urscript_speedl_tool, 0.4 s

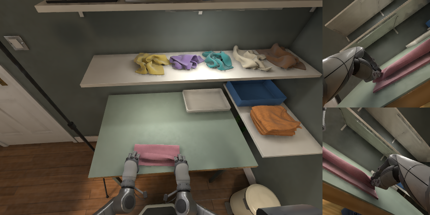R 89 785 288, 0 64 76, 0 -76 64, 0, tips 17 41 135, 25 53 135, 6 57 137, -11 52 132. L -136 786 302, 3 64 77, -2 77 -64, 0, tips 18 -45 134, 24 -55 135, 7 -59 136, -12 -51 131. Base. Camera 1623, 0 76 65, 100 0 0

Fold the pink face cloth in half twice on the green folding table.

speedl(in_tool([0.001, 0.053, -0.010, 0.06, -0.01, -0.01]), a=5) # right
rq_move(255) # right
set_thumb([0.000, 0.000, 0.000]) # right
set_index([0.000, 0.000, 0.000]) # right
set_middle([0.000, 0.000, 0.000]) # right
set_ring([0.000, 0.000, 0.000]) # right
speedl(in_tool([-0.001, -0.052, -0.012, -0.06, 0.01, 0.02]), a=5) # left
rq_move(255) # left
set_thumb([0.000, 0.000, 0.000]) # left
set_index([0.000, 0.000, 0.000]) # left
set_middle([0.000, 0.000, 0.000]) # left
set_ring([0.000, 0.000, 0.000]) # left
set_base([0.000, 0.000, 0.000])
